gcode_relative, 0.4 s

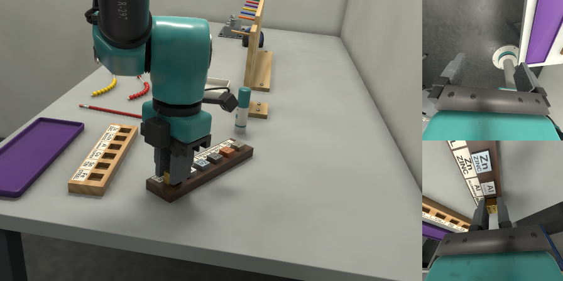R 703 -64 42, -1 0 -100, -20 -98 0, 19. L 644 391 202, 0 0 -100, 0 -100 0, 94. Camera 218 -356 384, 80 39 -45, 47 -88 8

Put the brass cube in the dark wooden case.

T1 G91 G1 X0.4 Y-0.2 Z-10.2 A0.0 B0.0 C0.0 S0.0
